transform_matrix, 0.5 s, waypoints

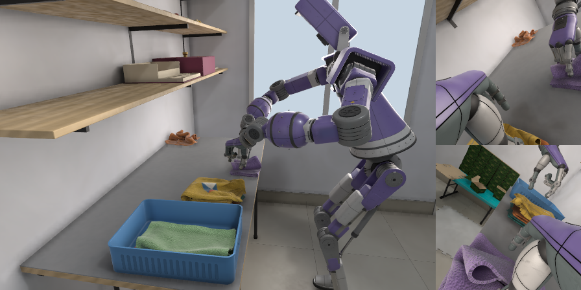R 474 31 44, 1 21 -98, 3 98 21, 47, tips 15 4 124, 15 89 126, 7 44 74, -10 40 66. L 489 271 144, 16 -13 -98, -76 62 -21, 31, tips 15 -15 124, 15 -79 125, 7 -43 74, -10 -40 66. Base. Camera 320 1302 569, 21 -92 -32, -98 -21 -3
right matrix: -1.000 0.026 0.006 0.474 0.027 0.976 0.214 0.031 0.000 0.214 -0.977 0.044; gripper: 0.047; thumb: 0.015 0.004 0.124; index: 0.015 0.089 0.126; middle: 0.007 0.044 0.074; ring: -0.010 0.040 0.066
left matrix: -0.634 -0.757 0.160 0.489 -0.773 0.620 -0.130 0.271 -0.001 -0.207 -0.978 0.144; gripper: 0.031; thumb: 0.015 -0.015 0.124; index: 0.015 -0.079 0.125; middle: 0.007 -0.043 0.074; ring: -0.010 -0.040 0.066
base: 0.000 0.000 0.000

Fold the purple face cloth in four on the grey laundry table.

right matrix: -1.000 0.026 0.006 0.476 0.027 0.979 0.203 0.053 0.000 0.203 -0.979 0.049
left matrix: -0.634 -0.757 0.160 0.488 -0.773 0.620 -0.131 0.271 0.000 -0.207 -0.978 0.143; index: 0.015 -0.078 0.125; ring: -0.010 -0.041 0.065
